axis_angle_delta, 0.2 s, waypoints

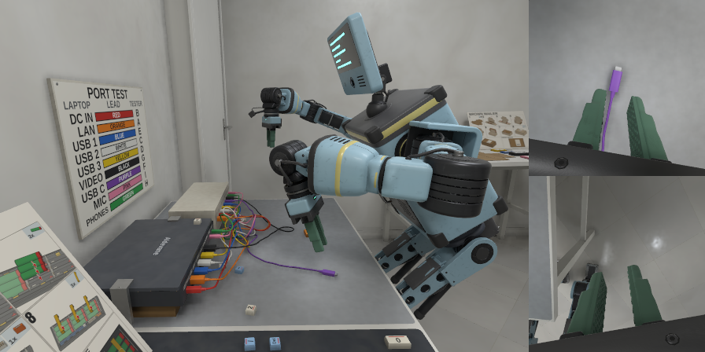R 511 -260 207, 3 2 -100, 35 -94 0, 23. L 405 427 77, -32 13 -94, 38 93 0, 23. Base. Camera 513 1049 398, 2 -97 -25, -100 -2 -3

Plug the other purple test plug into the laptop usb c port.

right position: 0.0 0.0 0.0
left position: -0.5 0.2 -1.2; rotation: -0.18 0.10 0.98 0.1
base: 0.0 0.0 0.0
